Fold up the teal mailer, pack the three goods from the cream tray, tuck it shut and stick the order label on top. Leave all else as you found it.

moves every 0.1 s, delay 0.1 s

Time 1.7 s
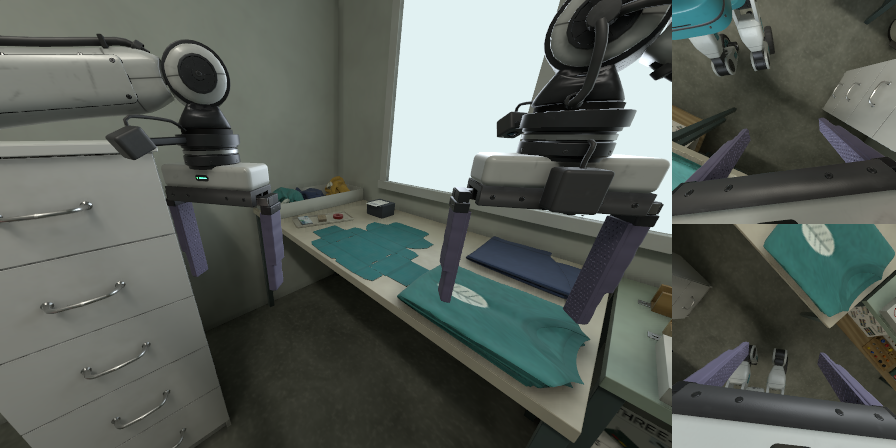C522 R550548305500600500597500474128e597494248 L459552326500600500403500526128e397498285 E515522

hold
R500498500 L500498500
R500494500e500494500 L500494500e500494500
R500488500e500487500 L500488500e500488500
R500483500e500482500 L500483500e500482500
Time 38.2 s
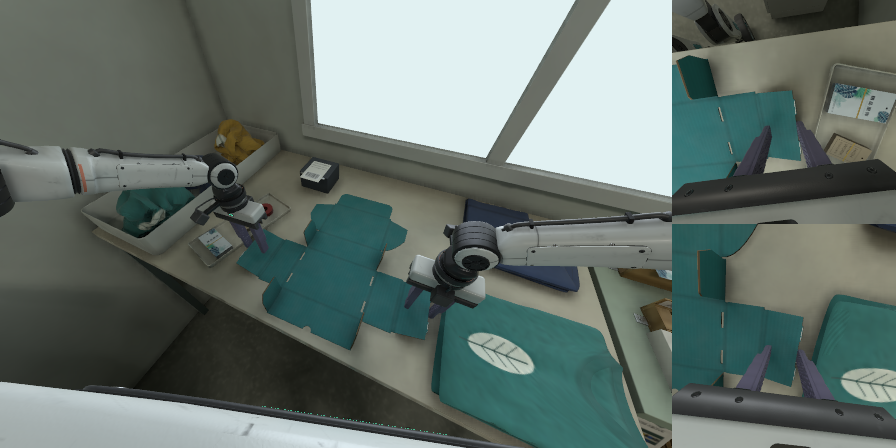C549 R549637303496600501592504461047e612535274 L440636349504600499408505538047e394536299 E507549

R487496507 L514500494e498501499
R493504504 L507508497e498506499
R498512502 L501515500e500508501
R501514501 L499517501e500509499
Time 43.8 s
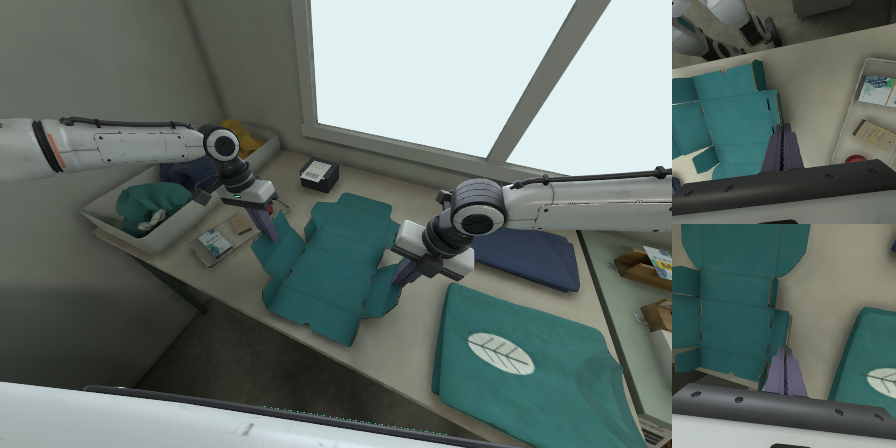C549 R535620310477597509589525463002e610526276 L455620344522597490411525538002e394530298 E507549

R513510494506500512500 L486511506496500487500
R505503498502500504500 L494503502499500496500
hold
hold
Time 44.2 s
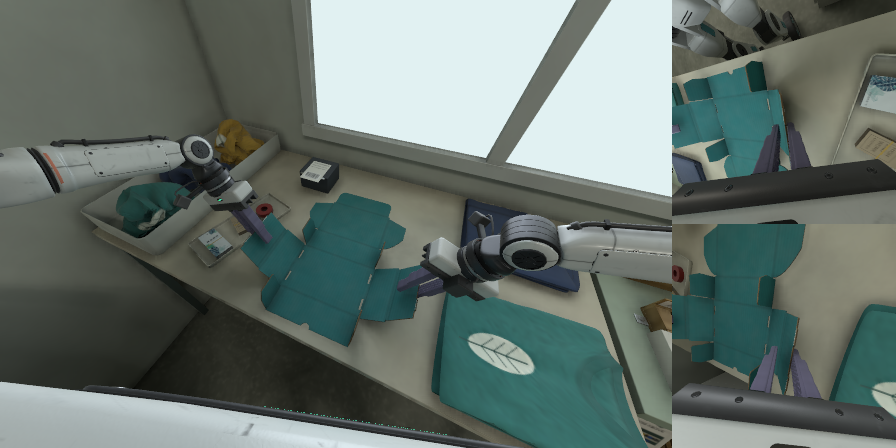C549 R539624308461591516584542465035e624534260 L450624346538591484416541536025e389538295 E507549

hold
R501498500 L499497501
R506484496 L493482501501500501500
R509470491500500498500e508483485 L487467498502499502500e488482490
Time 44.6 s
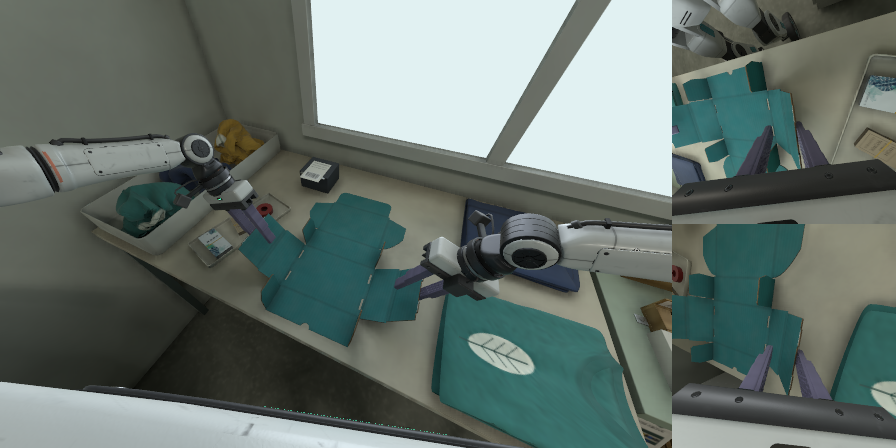C549 R540623308462591516584541465042e624534259 L450622346537592484416540536042e389538295 E507549

R501469484500500495500e502481494 L488468485504499505500e482478483
R489477479499501492500 L493478471506500508500
R478487476498501490500 L500489463507500511500
R471493474498501488500 L507495460508499512500
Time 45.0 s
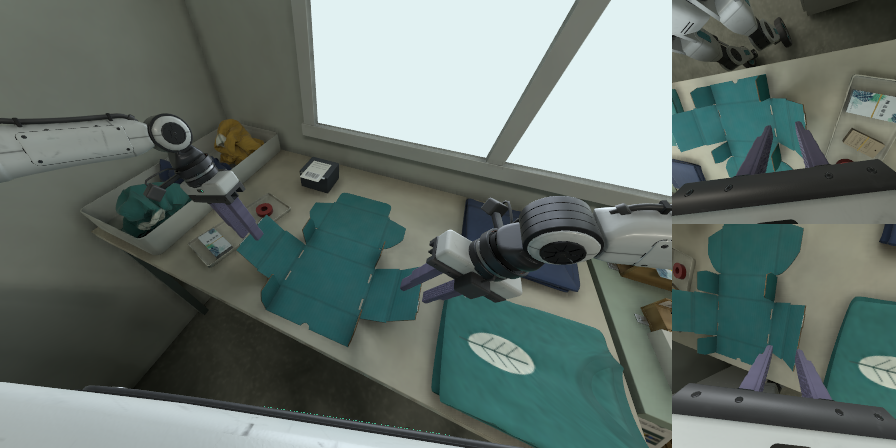C549 R538611301470594516587534464042e624527258 L446610338529595492412529538042e381529288 E507549

R467500477499501487500 L519502464509499513500
R465506481499501487500 L529508471508499512500
R463512486499501487500e431493551 L532514479507500511500e527490528
R462517490499501488500e426499544 L528518484506500509500e531493528
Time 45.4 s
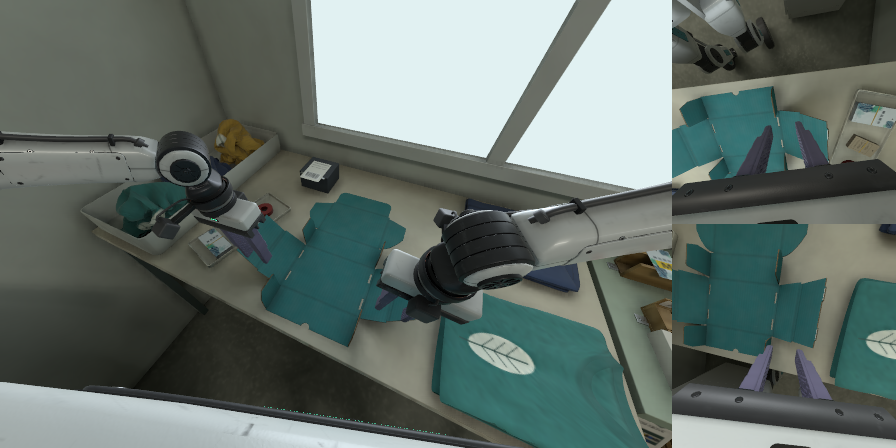C549 R524612291490598514591515462042e605520278 L455612323510599505408507539042e381525287 E507549

R465520492499500489500e433507533 L516512491
R472521494499500492500e446512521
R484514496500500496500 L501500500
R495505499500500499500
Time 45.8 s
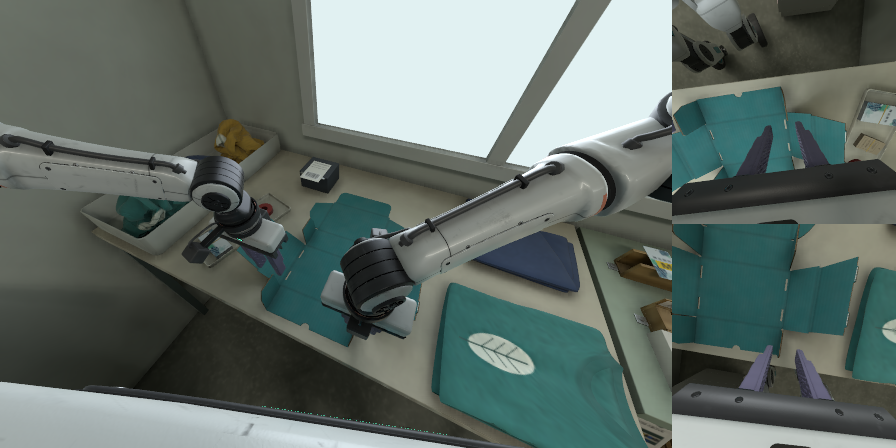C549 R510620288505599513592501461042e577523293 L461616320504599510408500539042e390524294 E507549

L501500500500500500500
hold
R499503500
R498518504500500500500
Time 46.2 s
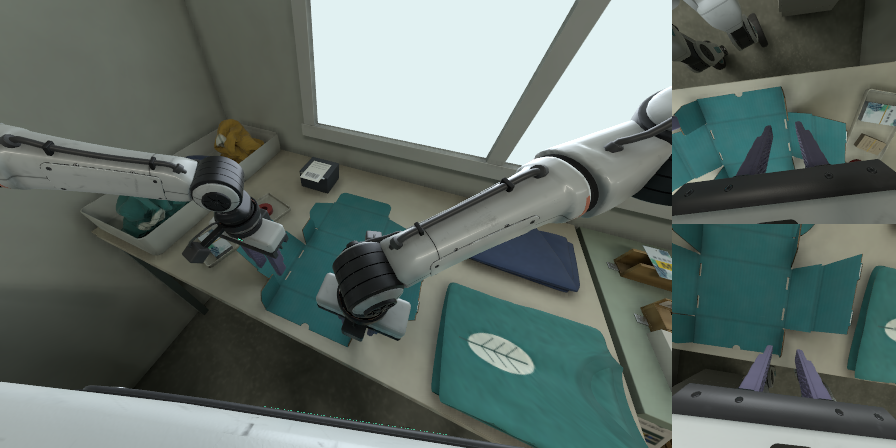C549 R510621288505599513592500461042e574524294 L461616320504599510408500539042e390524294 E507549

R497533507
R497535507
R498529505500500500460
R499516503500500500460
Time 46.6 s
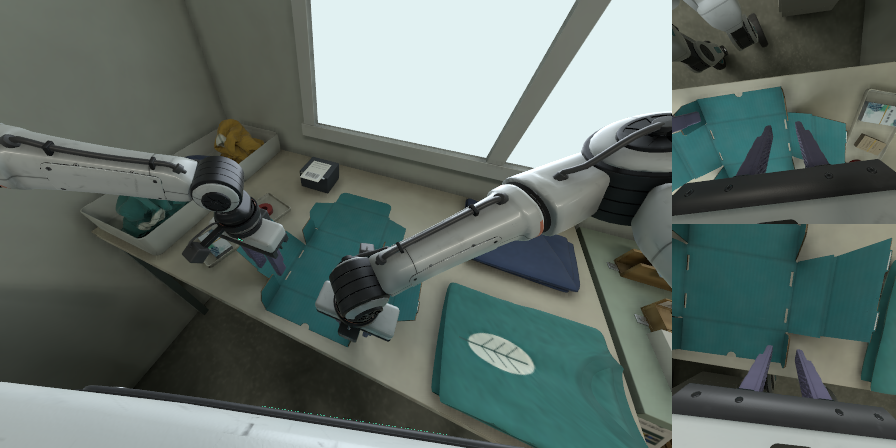C549 R509633291505599513592500461042e571531295 L461616320504599510408500539042e390524294 E507549

R499505501500500500460
hold
R500500500500500500474
hold
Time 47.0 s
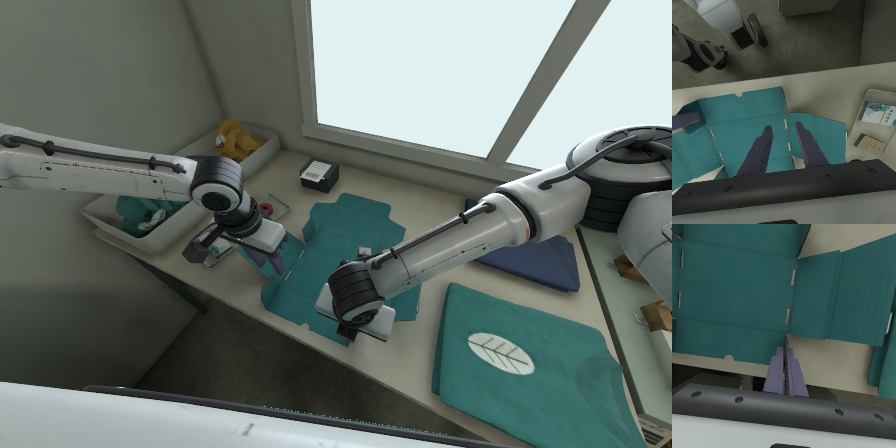C549 R509636292506599513592500461002e570534296 L461616320504599510408500539042e390524295 E507549

R501500500499500501500
R502498503491500504500e516498496
R503495506481500507500
R504494509473500511500
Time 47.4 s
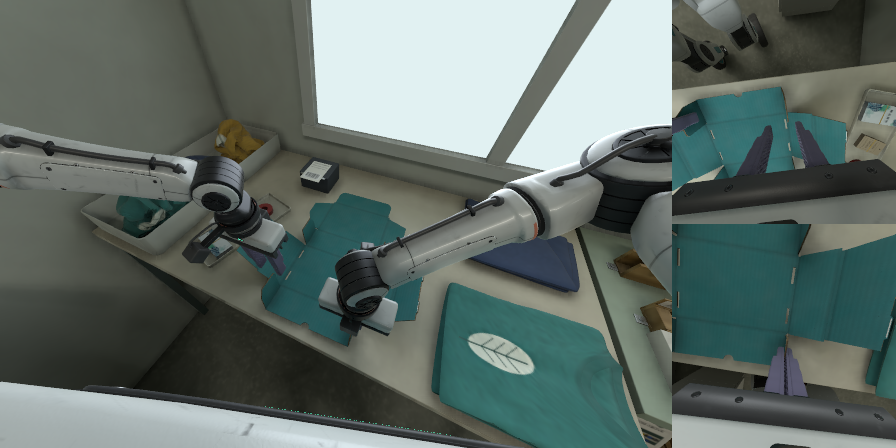C549 R509635293502600503592500461002e573534295 L461617320504599510408500539042e390524295 E507549

R505494511469501513500
R505496512468501513500
R505497512469501513500 L500502501
R505499511472501512500 L498517504
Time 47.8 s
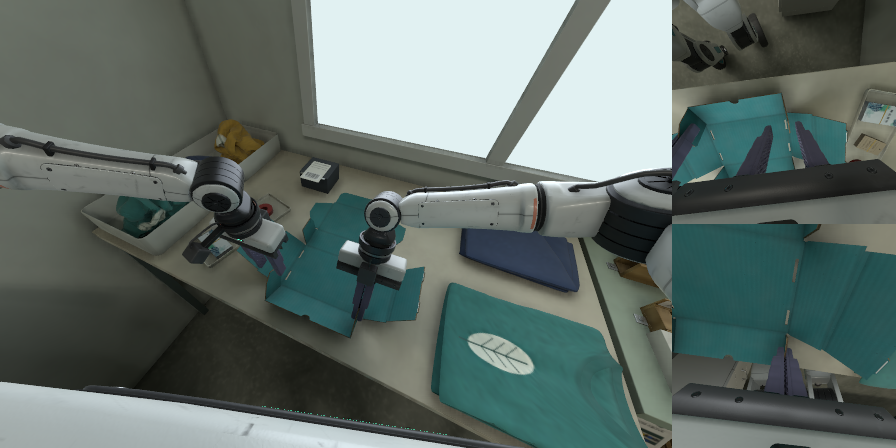C549 R511632297483590459592499461002e584543292 L461617320504599510408500539042e390524295 E507549

R504500509476500510500 L498533506
R502501504486500506500 L499536505
R500501500495500502500 L500530504500500500460
L501517502501500500460
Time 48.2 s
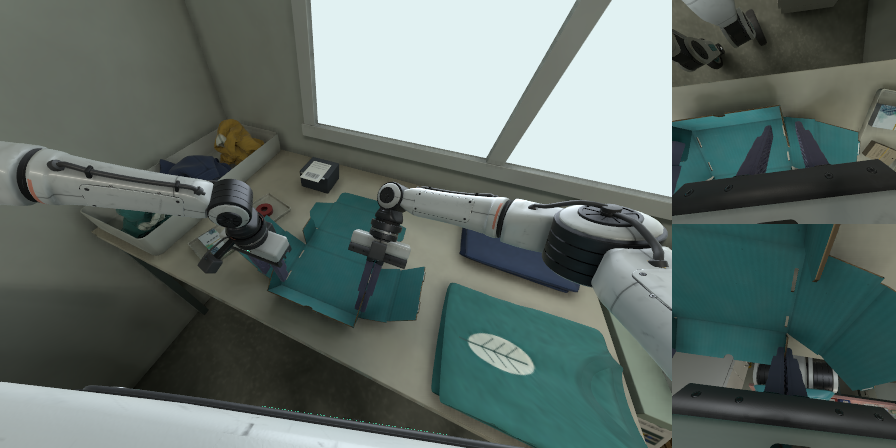C549 R513632301472572437592501461002e578555291 L460629322504599509408500539042e392529297 E507549

L500506500501500500460
L500501499500500500500
L500500500
L500500500500500500481
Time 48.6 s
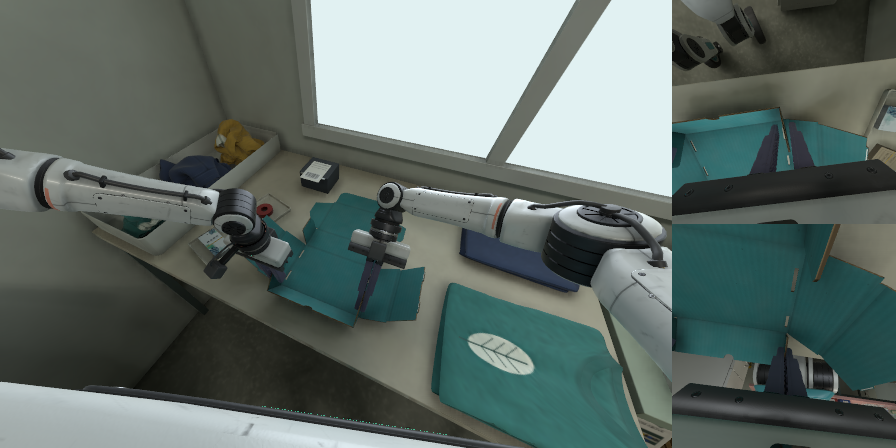C549 R512632301473572437592501461002e578555291 L460632322504599510408500539009e393532298 E507549

hold
hold
R500501499499500500540
hold
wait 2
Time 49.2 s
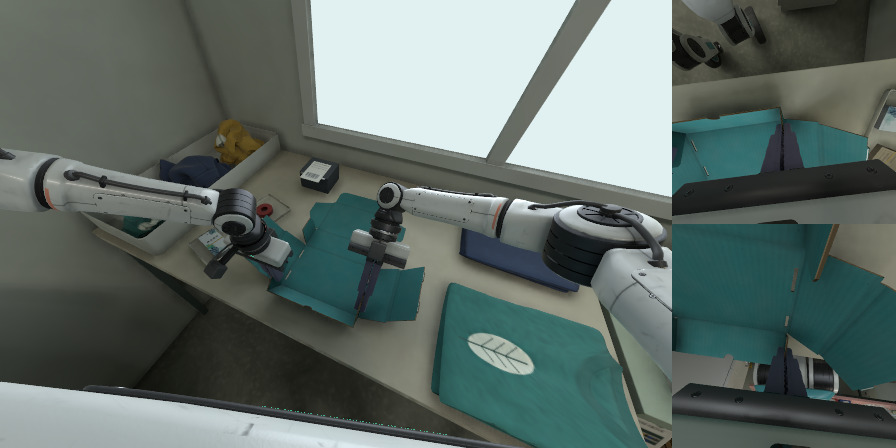C549 R512632301472572437592501460002e578555291 L460632322504599510408500539002e393532298 E507549

hold
L500500500
R501498502
R505487512501500499500
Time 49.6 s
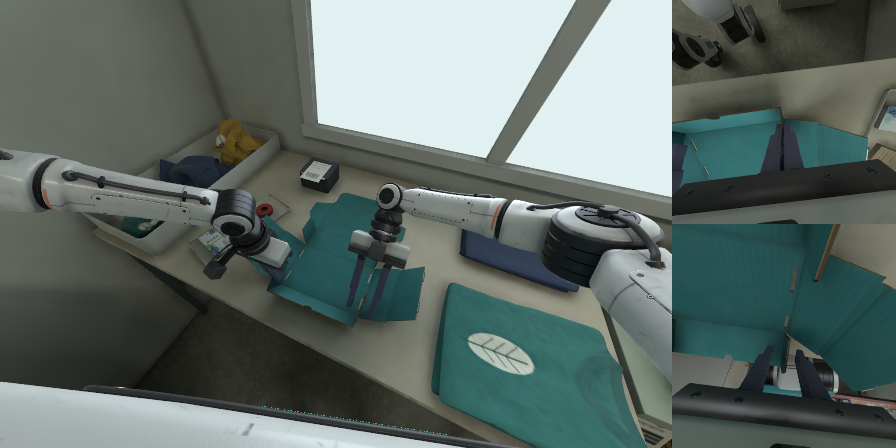C549 R512632300472572436592500461042e578556291 L460632322504599510408500539002e392532297 E507549

R510474526503500499500
R514470534507500497500
R516472537512500495500e502470506 L500501501498500501500
R517477540516500493500e503467504 L501502505490500505500e518497512
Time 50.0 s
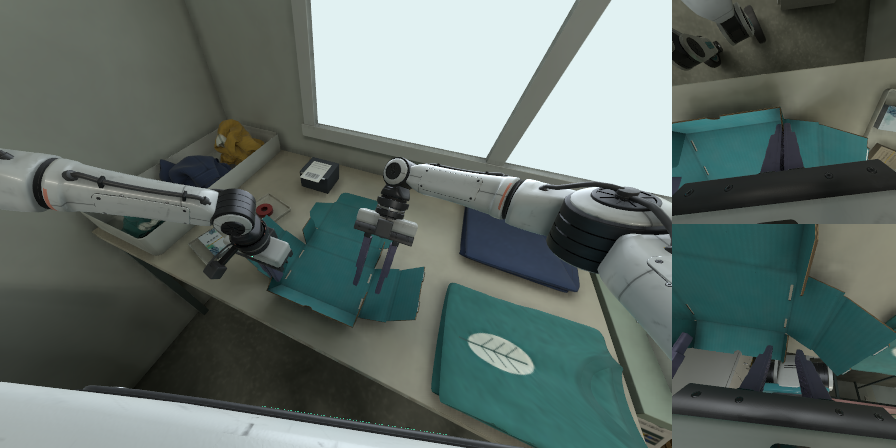C549 R517622312475578442592500460042e577550293 L460632322504599510408500539002e393532297 E507549

R518482541518500492500 L502502508481500509500
R517492539518500492500 L503503510477499510500
R515501535516500493500 L504505509476499511500
R514505532514500494500 L504505509477500511500
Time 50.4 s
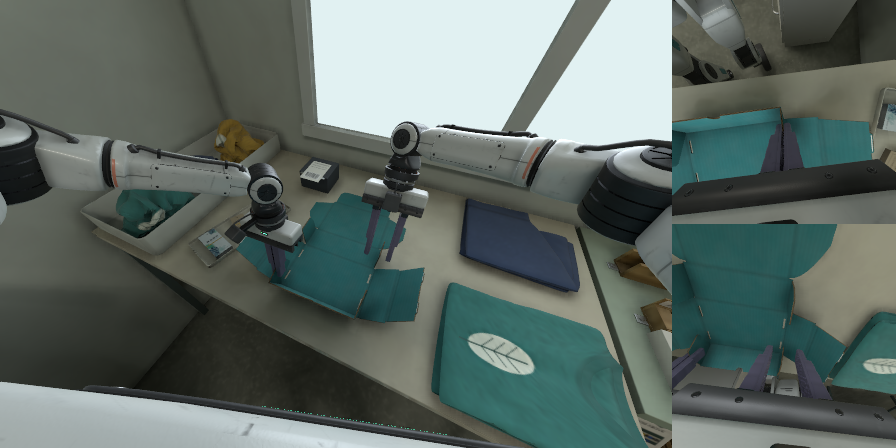C549 R525616329485592464592500460042e579538294 L461633326493598482408500539002e404533304 E507549

R515508533515500494500 L504506508480500509500
R516510534515500494500e499493501 L503506507483499508500
R513509529513500495500 L502505505486500506500
R507505517507500497500 L501503503493500503500
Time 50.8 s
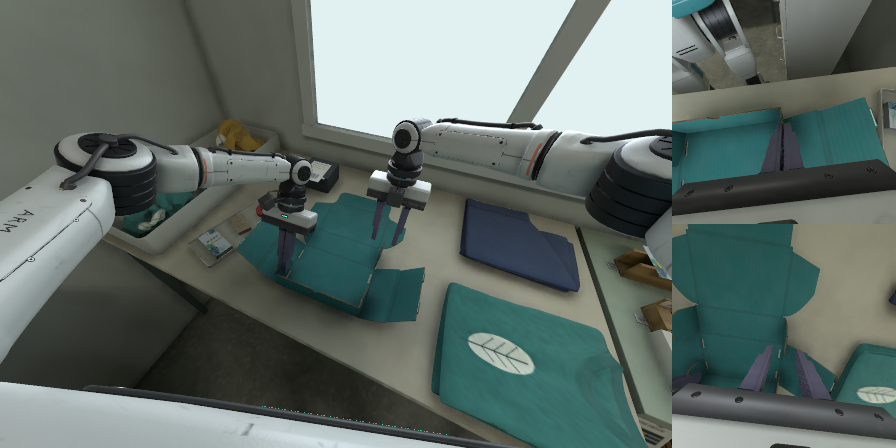C549 R530619341492598482592500460042e579535294 L463634329481587455408500539002e427543311 E507549

hold
hold
R500500499
hold
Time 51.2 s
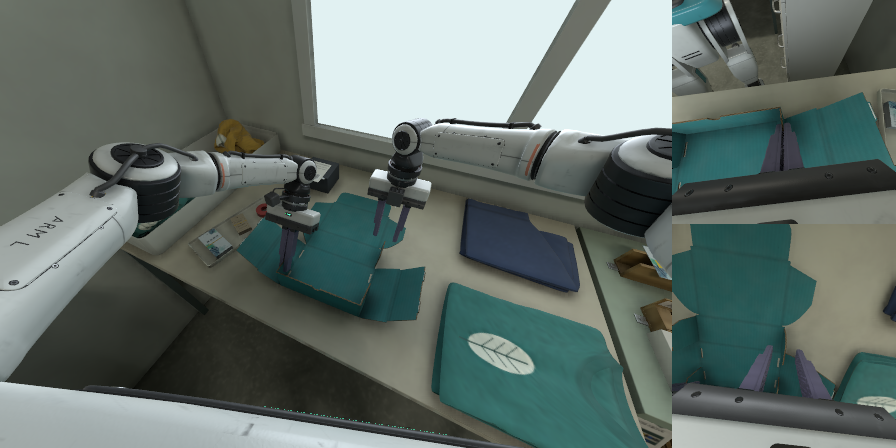C549 R532620346495599488592500460042e578535294 L464635329479584450408500539002e434546311 E507549

R500507500
R498524499501499500500
R497536498
R497535497
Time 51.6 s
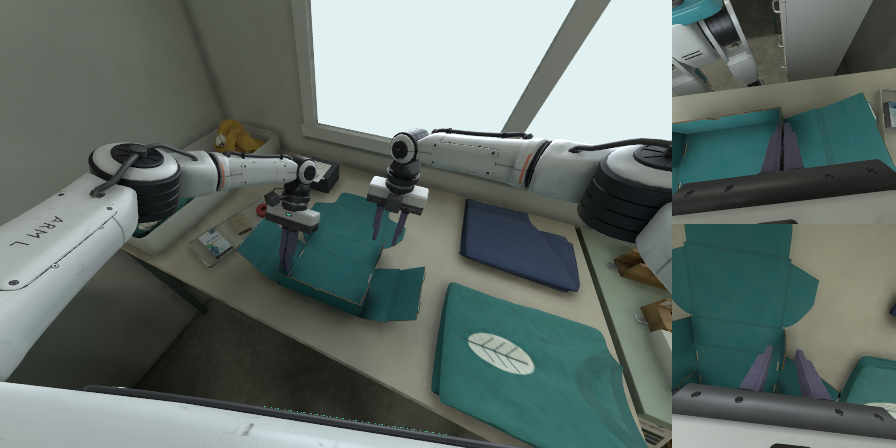C549 R532626345495599489592500461042e578537294 L464635329479584450408500539002e434546311 E507549

R497525499500500500460
R498512499500500500460
R499503500500500500460
hold
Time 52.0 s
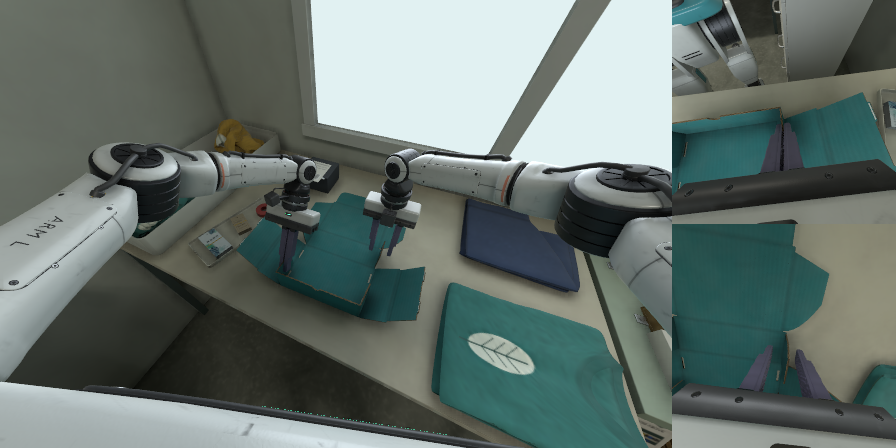C549 R531635344495599489592500461041e576544294 L463635329479584450408500539002e434546311 E507549

R500500500500500500468
hold
hold
hold
R500499500503500498500
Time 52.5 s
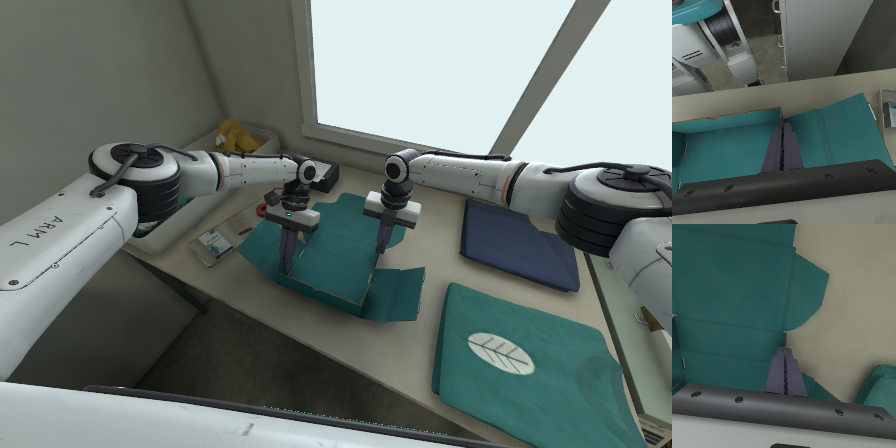C549 R531635344495599489592500461002e576544294 L463635329479584450408500539002e434546311 E507549

R499496498510500495500e510482499
R499494495517500493500
R498493492521500491500
R497493490524500489500
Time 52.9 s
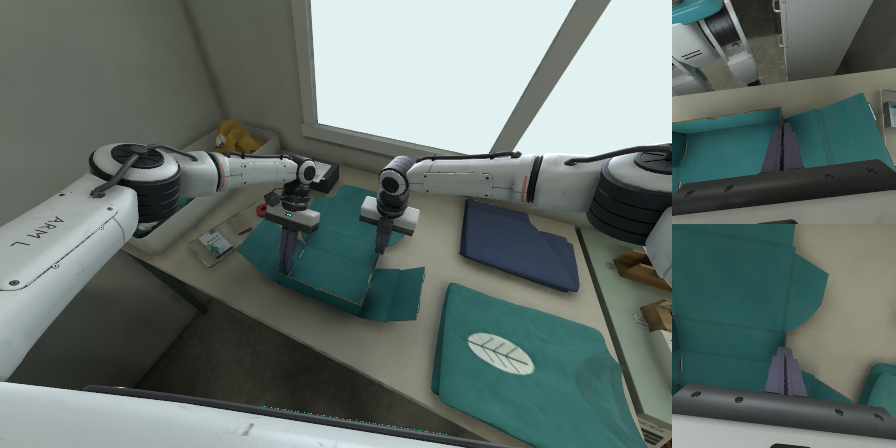C549 R530633343503600507592500461002e580537294 L464635329479584450408500539002e434547311 E507549

R496493488528499488500
R495495486530499487500
R495497486530499487500
R495499487529499487500e468530508
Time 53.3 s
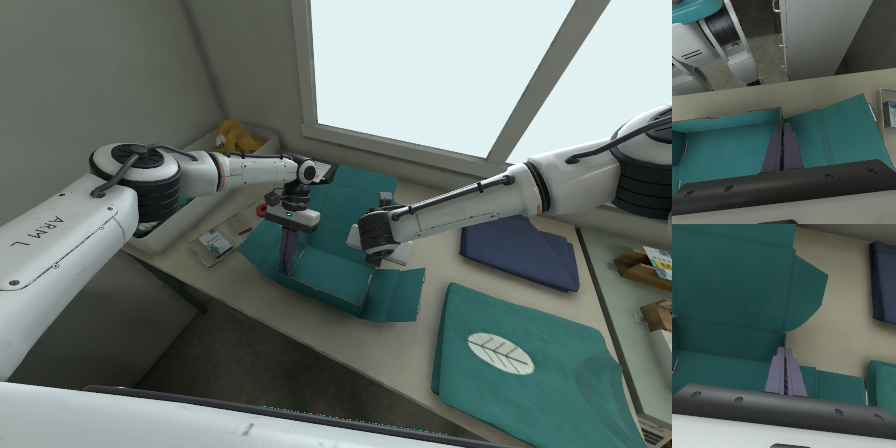C549 R528630337521585548592500461002e576528295 L463635330479584450408500539002e434547311 E507549

R495501488527499489500e473547504
R495502489524500490500e476551500
R495503490520500491500e475546496
R496503493516500493500
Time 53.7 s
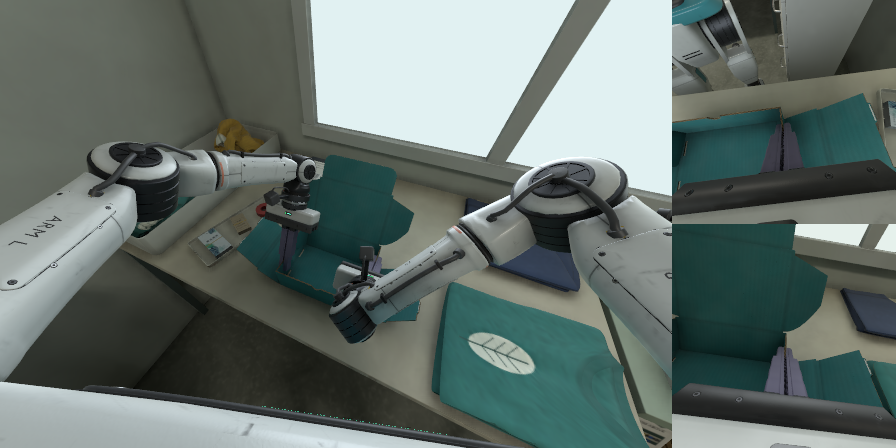C549 R526629332532555577592500461002e563544296 L463634329479584450408500539002e433546311 E507549

R498502496
R501502502497500501500
R504501509483500506500
R507501514472500510500e546463502
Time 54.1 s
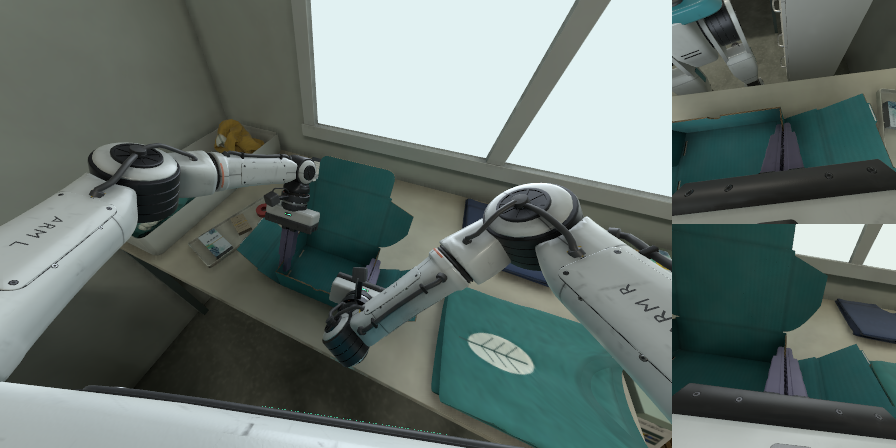C549 R525630331534548581592500461002e558551295 L463635330479584450408500539002e433546311 E507549

R508503516467500513500e552465496
R508505516467501513500e545476492
R507506514470500512500e531488492
R505505510478500509540e517496495
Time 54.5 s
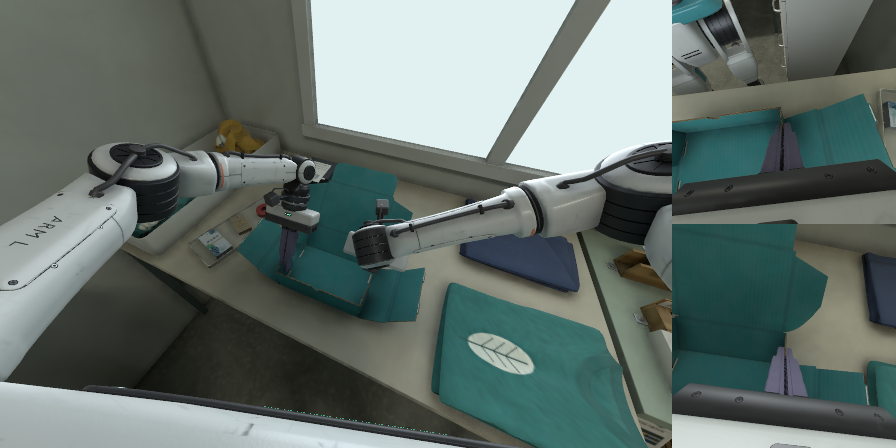C549 R528630338519587545592500461002e579537294 L463634330479584450408500539002e433546311 E507549

R502503505490500505500
R500502502498500501500
hold
hold
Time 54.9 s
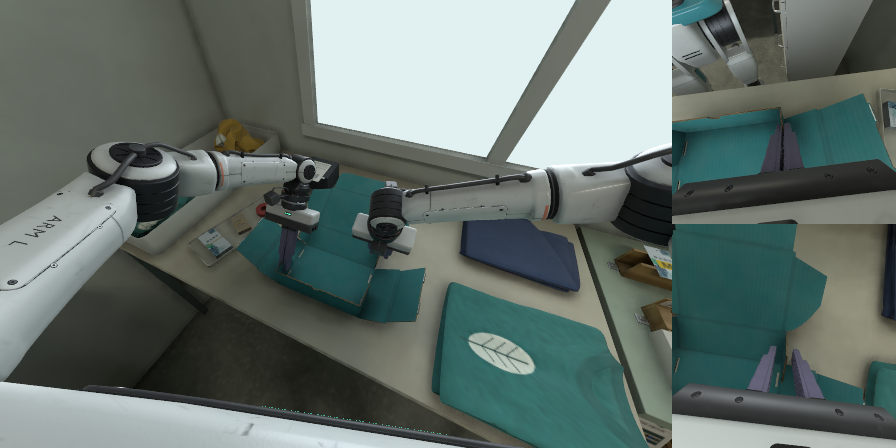C549 R529631340513594531592500461039e584536292 L463634329479584450408500539002e433546311 E507549

hold
R500492500500499500500
R499473499500497499500
R498461496499491497538
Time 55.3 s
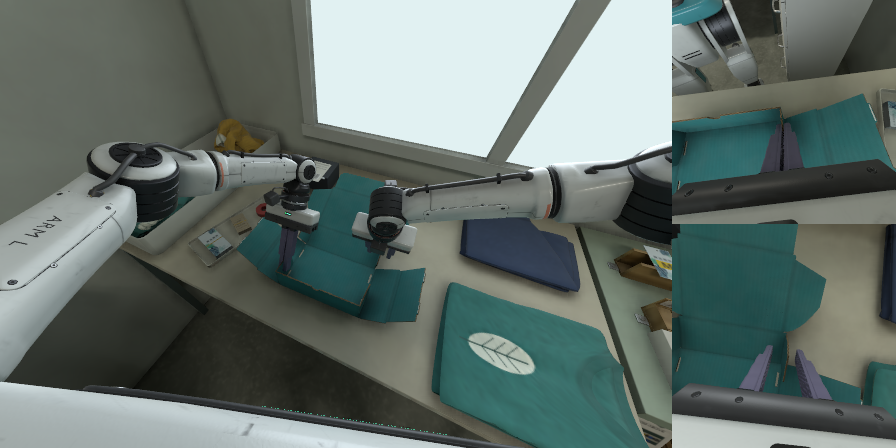C549 R529628340513594532593500462042e584535292 L463634329479584450408500539002e433546311 E507549

R495468489496480494500
R493480483494469491500e503480497
R491489478493460489500e500483498
R490494475492454487500e497485499
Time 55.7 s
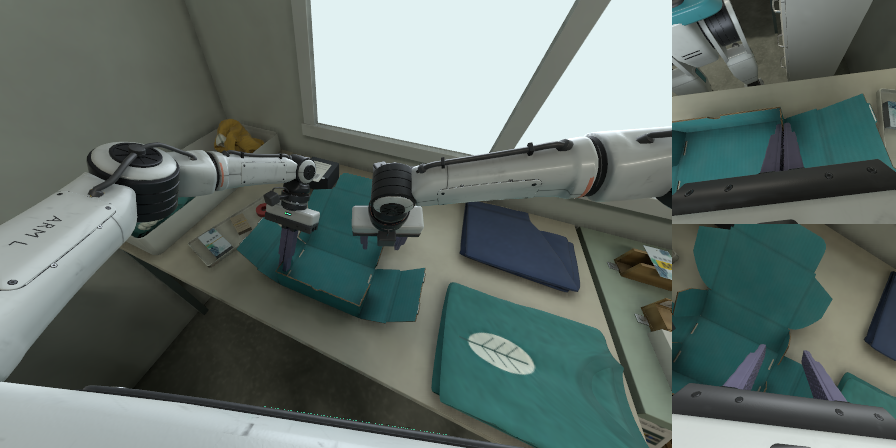C549 R527616334511594531599489498077e586526291 L463634329479584450408500539002e433546311 E507549

R490495474492452487500e496486499
R491496474492453487500
R491497475492454487500
R492502478493459488500
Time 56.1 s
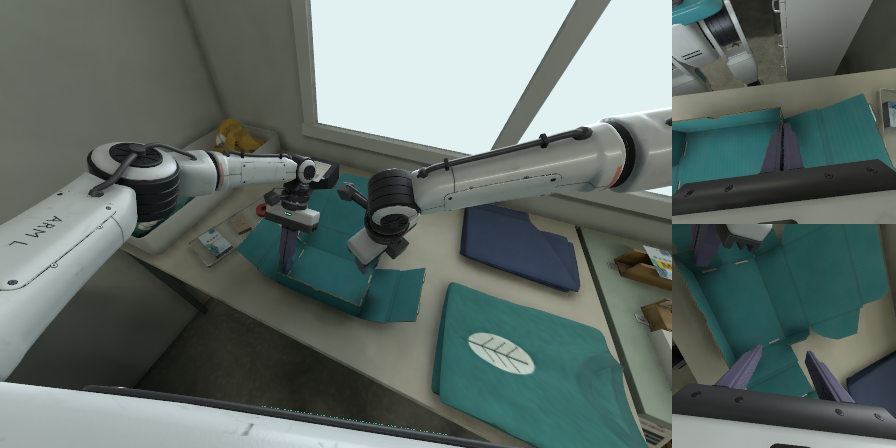C549 R523614323509596527573475564080e584520291 L463634329479584450408500539002e433546311 E507549

R494513484495469491500
R497523490496480495500e490509505
R498528495498491498500e491512505
R499524499 L500501500500500500540
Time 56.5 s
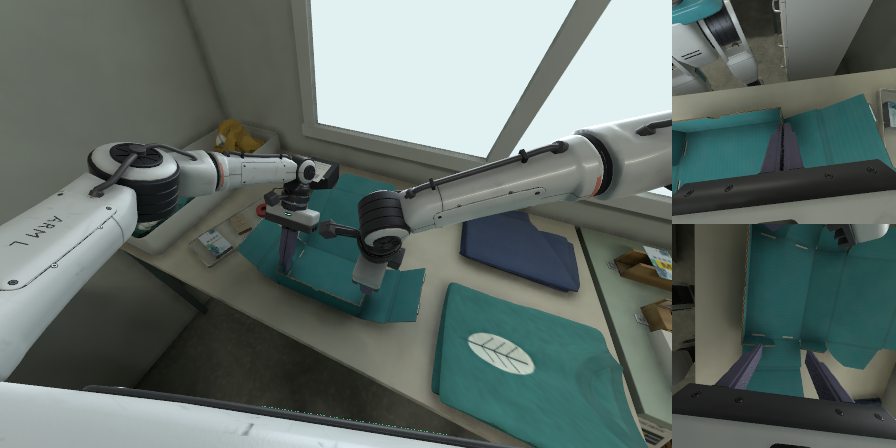C549 R520621317510597524538474589080e581521292 L463635329479584450408500539002e433547311 E507549

R500513500
R501507501
hold
hold
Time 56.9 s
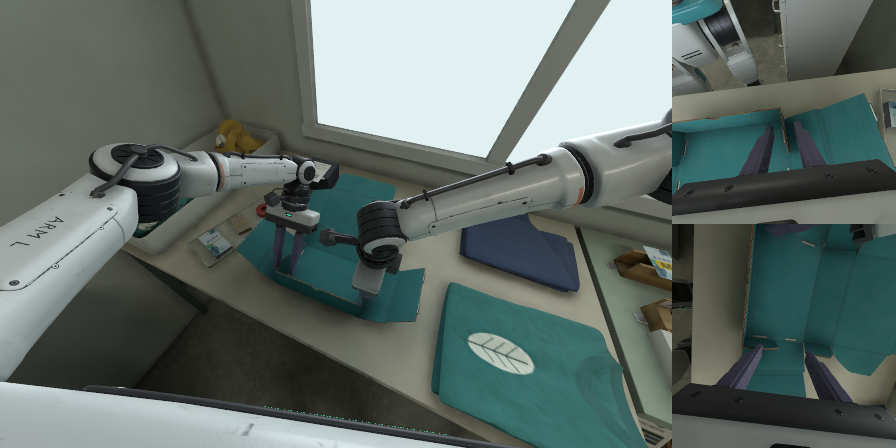C549 R520624317509597523537475590079e580524293 L463635329479584450408500539042e434547311 E507549

hold
L500492501
L500473501
L502458504501500500500e492471502
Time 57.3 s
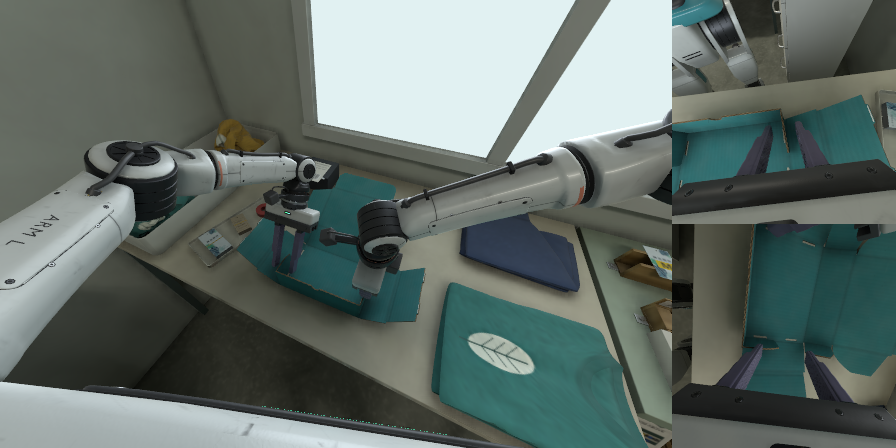C549 R520624317509597523537475590079e580524293 L463632329479584450408500539042e433546311 E507549

L505457511503500499500
L508466522506500498500
L513478534509500496500
L518488544512500494500
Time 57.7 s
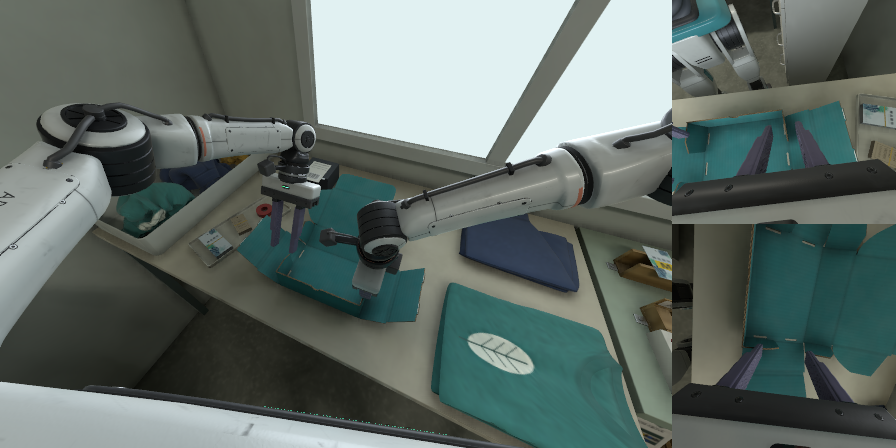C549 R520624317509597523537475590079e580524293 L465617334480587455408499539042e431535312 E507549

L519498548514500494500
L519504550515500494500
Re498504501 L519509551517500493500e519502500
L517509544516500494500
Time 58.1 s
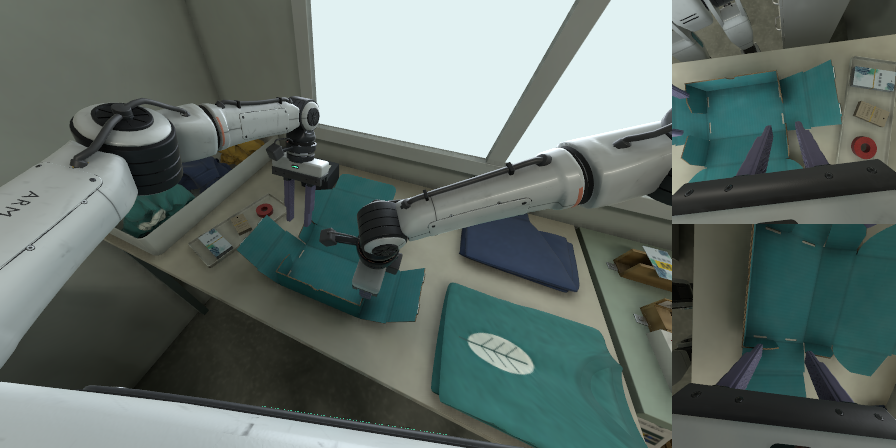C549 R520624317509597523537475590079e580524293 L474615357490596475408500539042e439535312 E507549

L509505525510500497500
hold
hold
hold
